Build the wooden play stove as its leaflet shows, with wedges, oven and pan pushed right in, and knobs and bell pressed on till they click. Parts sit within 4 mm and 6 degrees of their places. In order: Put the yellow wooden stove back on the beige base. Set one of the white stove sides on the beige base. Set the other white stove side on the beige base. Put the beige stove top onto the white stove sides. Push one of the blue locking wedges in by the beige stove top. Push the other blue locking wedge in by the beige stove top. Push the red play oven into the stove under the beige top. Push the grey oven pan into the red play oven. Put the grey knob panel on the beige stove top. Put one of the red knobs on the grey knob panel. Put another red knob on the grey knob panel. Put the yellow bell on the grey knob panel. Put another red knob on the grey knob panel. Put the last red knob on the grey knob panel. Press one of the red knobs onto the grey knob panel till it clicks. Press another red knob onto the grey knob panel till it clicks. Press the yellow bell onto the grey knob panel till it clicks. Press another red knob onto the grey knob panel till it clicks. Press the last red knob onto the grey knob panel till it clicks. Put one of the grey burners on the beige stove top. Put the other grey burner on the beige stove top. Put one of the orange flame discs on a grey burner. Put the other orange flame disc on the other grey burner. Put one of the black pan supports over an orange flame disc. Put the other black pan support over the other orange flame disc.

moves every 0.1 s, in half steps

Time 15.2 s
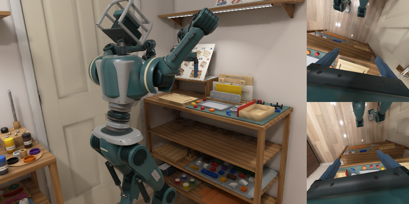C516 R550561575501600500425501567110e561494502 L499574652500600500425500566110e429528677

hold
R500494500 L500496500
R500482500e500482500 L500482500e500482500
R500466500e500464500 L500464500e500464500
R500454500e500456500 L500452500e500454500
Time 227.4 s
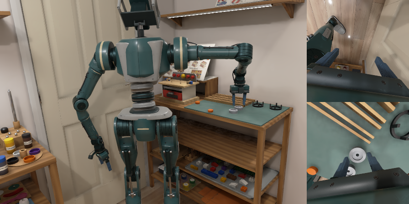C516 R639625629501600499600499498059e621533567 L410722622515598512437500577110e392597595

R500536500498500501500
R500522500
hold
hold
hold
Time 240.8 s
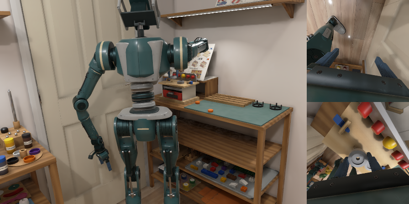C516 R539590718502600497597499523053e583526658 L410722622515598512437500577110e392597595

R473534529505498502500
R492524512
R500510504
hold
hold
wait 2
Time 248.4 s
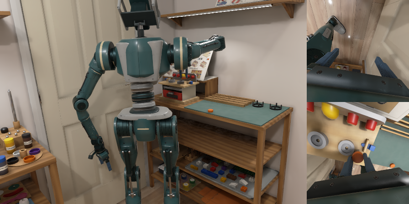C516 R557586697504600499595496470031e606524640 L410722622515598512437500577110e392597595

R461514558503498507500
R478526531
R494520511
R499508503
hold
hold
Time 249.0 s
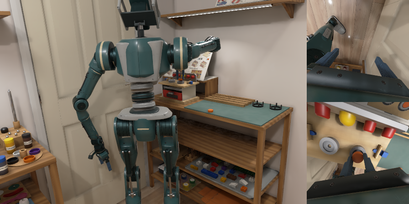C516 R553590703501600501595499470031e600525646 L410722622515598512437500577110e391597595

R503502501
R501506502
R501510502
R501512502
R500512500
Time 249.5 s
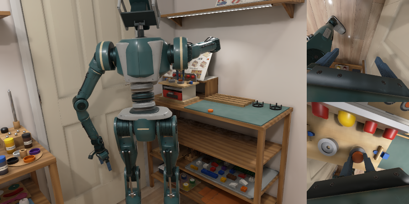C516 R553592704501600501595499470031e600526647 L410722622515598512437500577110e391597595

R500510500
R500508500
R500506500
hold
hold
R500500500498500501510
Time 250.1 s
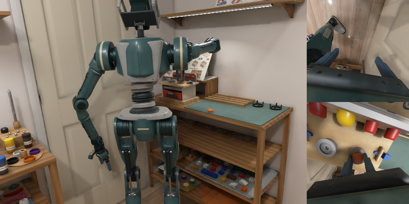C516 R553594704501600501595499470031e600527647 L410722622515598512437500577110e391597595

R500500500500500500500
hold
hold
hold
hold
hold
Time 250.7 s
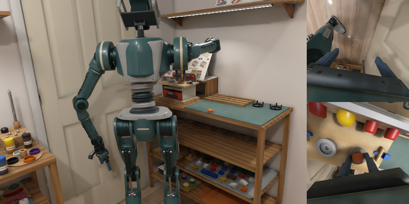C516 R553594704501600501595499470041e600527647 L410722622515598512437500577110e391597595

R503480497500502500504
R507462486498502501500
R523464458497502503500
R542478430494504507500
R555490409493508509500
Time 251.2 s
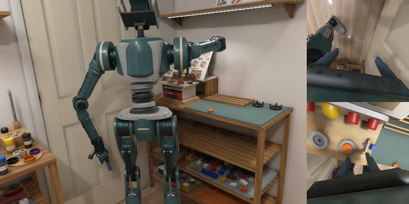C516 R559587693498600498594502467045e607525639 L410722622515598512437500577110e391597595

R559500399492508512500
R561512396491508510500
R562524396490506508500
R562538396492506506500
R559548403492506506500
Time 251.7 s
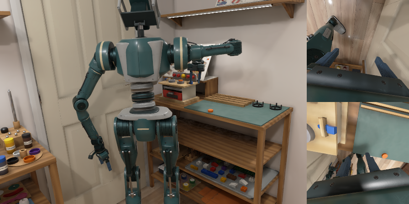C516 R575593665489599492592507461045e622529610 L410722622515598512437500577110e391597595

R556556407491506504500
R555560409490506502500
R554562406486506504500
R552560407484508503500
R548562404478512500500
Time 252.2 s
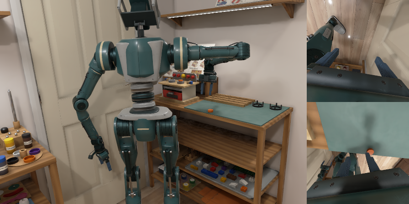C516 R590609639485597481588504454045e625533586 L410722622515598512437500577110e391597595

R542562409477512501500
R525556431483508501500
R511548454489506500500
R502528480
R502510495497500499500
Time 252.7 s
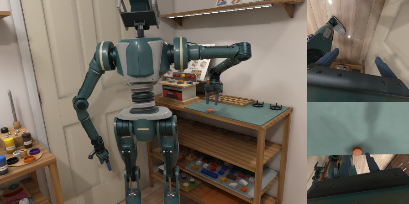C516 R594620626483594471586499448045e624532579 L410722622515598512437500577110e391597595

hold
hold
R491516493
R484534487
R485542485
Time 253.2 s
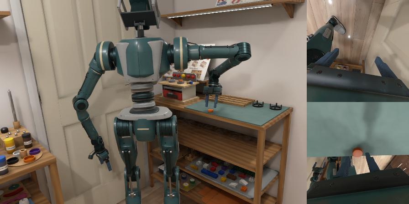C516 R593625624484594470586499449045e624533581 L410722622515598512437500577110e391597595

R493538488502502499500
R495522493
hold
hold
R500500500
R500500500500500500460
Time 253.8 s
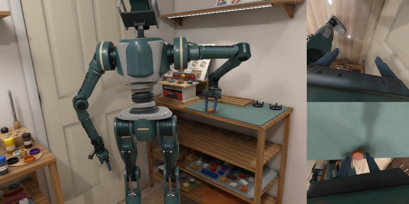C516 R592629622484594471585499448045e625533583 L410722622515598512437500577110e391597595

R500500500500500500460
R500500500500500500460
R500500500500500500466
hold
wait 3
R499476503
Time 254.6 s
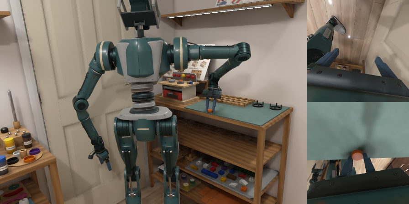C516 R592629622484594471585499448031e625533583 L410722622515598512437500577110e391597595

R495448509501504502500
R481428532503514501500
R467420555503524501500
R455418573502530504500
R450422582502534506500
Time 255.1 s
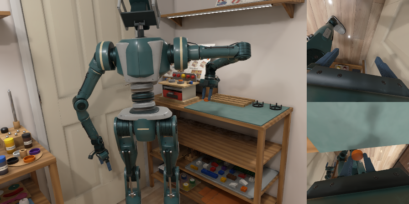C516 R587613631480595475578501437031e624532582 L410722622515598512437500577110e391597595

R448424587502534506500
R446426588500534506500
R447428590500532506500e499486574 Le500498500
R446432592500528506500
R447442600502520504500
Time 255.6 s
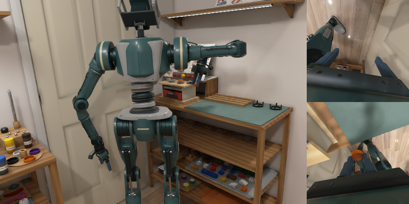C516 R571591658468594486553505415031e624530600 L410722622515598512437500577110e391597595

R444456604500512504500
R444474608499508503500
R441488607499510498500
R435496610498514496500e444484608
R435498608498516496500
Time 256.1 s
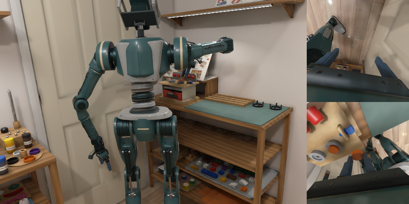C516 R555584687467593488543503410031e613526630 L410722622515598512437500577110e392597595

R435502608498520496500
R434504606498522496500
R437508603498522496500
R443512596498520496500
R459522567499514498500
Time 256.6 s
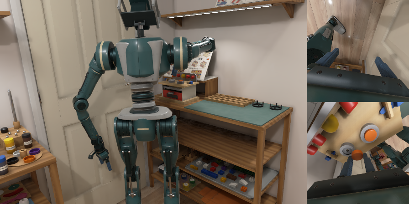C516 R538585715468594491526500403031e591526654 L410722622515598512437500577110e392597595

R479530537500508500500
R495524515
hold
R501502502
hold
hold
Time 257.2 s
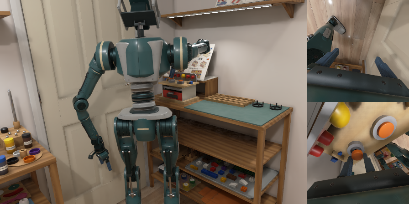C516 R535590720468594492522500403031e586529657 L410722622515598512437500577110e392597595

R503504503
R504508505
R504510505501500497500
R502510504
R501510502
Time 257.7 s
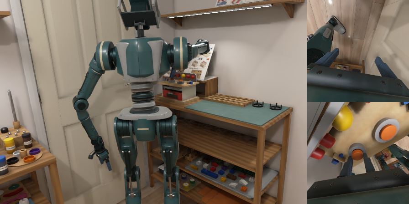C516 R536591721469595493522500403031e585529657 L410722622515598512437500577110e392597595

R500510500
R500508500
R500508500
hold
R501500502
hold
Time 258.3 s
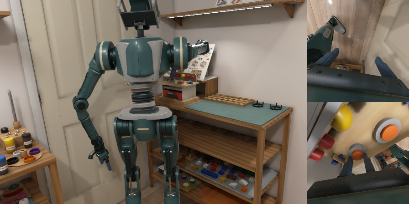C516 R536592721469595493523500403031e585530658 L410722622515598512437500577110e392597595

hold
hold
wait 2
R502502499500500500510
hold
hold
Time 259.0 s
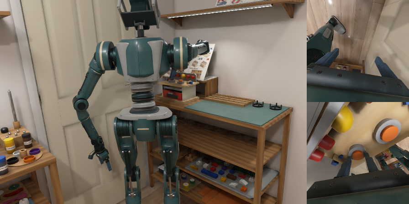C516 R536593721469595493522500403041e585530658 L410722622515598512437500577110e392597595

hold
hold
hold
R512478497500502500540
R526460489499506498500
R550458464496512495500
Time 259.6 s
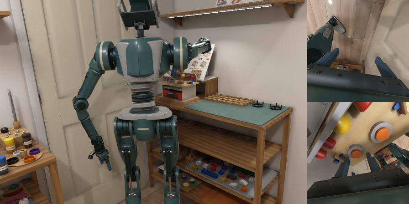C516 R540587719470595493519499402055e587528656 L410722622515598512437500577110e392597595

R571470437492520492500
R586482420491526489500
R591488412491528489500
R590494410491528489500
R593498411490528487500
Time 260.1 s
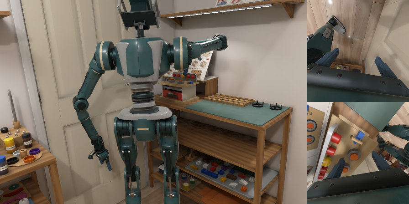C516 R563583697477597493495491401081e608523637 L410722622515598512437500577110e392597595

R596500414490528487500
R600504417493528488500
R604508423494528490500
R608512433494528490500
R612518442495526489500
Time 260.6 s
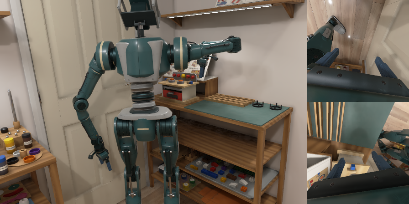C516 R587584678484598492470488405081e621525612 L410722622515598512437500577110e391597595

R615524447498524490500
R614530452499524492500
R618534455499526492500
R615538458499526492500
R614542456501524491500
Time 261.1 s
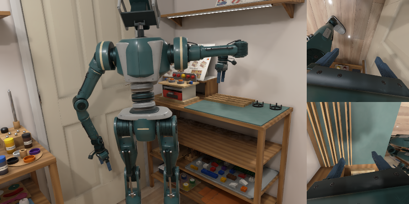C516 R618593665490599494448490415081e625530593 L410722622515598512437500577110e392597595

R612544457502524490500
R611546460502524490500
R611548460501524493500
R611550460501526493500
R611550460503526492500
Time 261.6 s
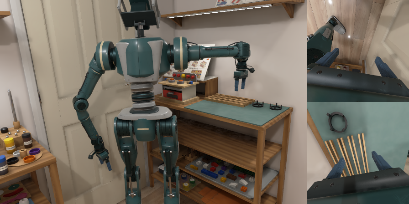C516 R648605653496600497430495429081e625532586 L410722622515598512437500577110e392597595

R609550461503524492500
R606552464504524494500
R597554468504522494500
R572552476504516494500e500504546 Le500498500
R540544487503508497500e497506540
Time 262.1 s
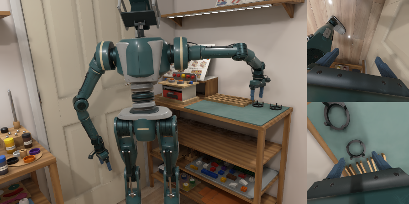C516 R675620642501600500417501445081e625534594 L410722622515598512437500577110e392596595

R519524499
R504512498500502500500
hold
hold
hold
hold
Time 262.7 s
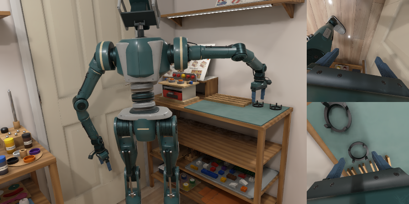C516 R676622642501600501416501446081e624535597 L410722622515598512437500577110e391597595

R498518496
R498536494497502499500
R498544494
R499538498500502500500
R499522498
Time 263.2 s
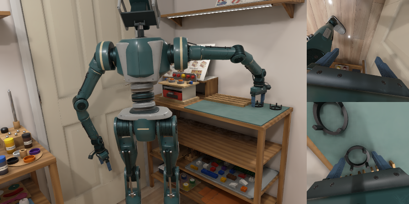C516 R676630641502600500415501447081e624537601 L410722622515598512437500577110e391597595

hold
hold
R500502500500500500460
R500502500500500500460
R503500501500500500460
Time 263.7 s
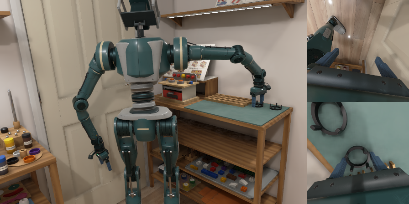C516 R676631641501600500415501447069e624538602 L410722622515598512437500577110e391597595

R503500501500500500490
R501502502500500500490
R500500500500500500490
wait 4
R496478502500498500500
R492452506502492499500
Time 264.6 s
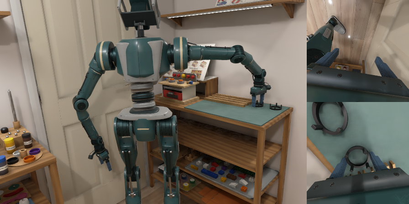C516 R676629641501600500416501446069e624537601 L410722622515598512437500577110e391597595

R469434515503478501500
R445428525503464503500
R431430531505454502500
R423432534506450504500
R420436536506448504500
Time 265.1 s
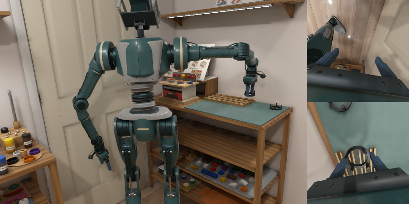C516 R663613647499600503434502425069e625533586 L410722622515598512437500577110e391597595

R417440539506448504500
R414444538505448502500
R410446538507450501500
R406450540507454501500
R403454538504458500500
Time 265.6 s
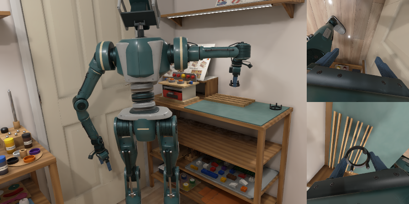C516 R640598658495600508476506403069e624533582 L410722622515598512437500577110e391597595

R397456539504462500500
R395462540504466498500
R393468541502468499500
R392474541499470498500
R393480545501470497500
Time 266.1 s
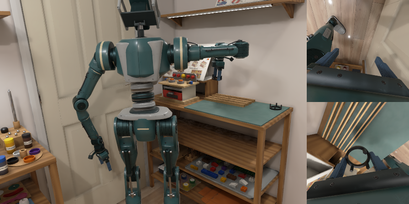C516 R610586670493599508512509401069e625530592 L410722622515598512437500577110e391597595

R395484549500470496500
R395490551498470496500e485476589
R395496555498468494500e478476598
R397500559498468494500
R401504559496468495500
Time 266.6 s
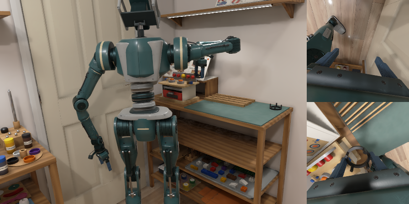C516 R582584685496600505540506409069e620526616 L410722622515598512437500577110e392597595

R402506561496468495500
R404510560496468495500
R407512557496470495500
R417514550496474495500
R441522536498480496500e448498557
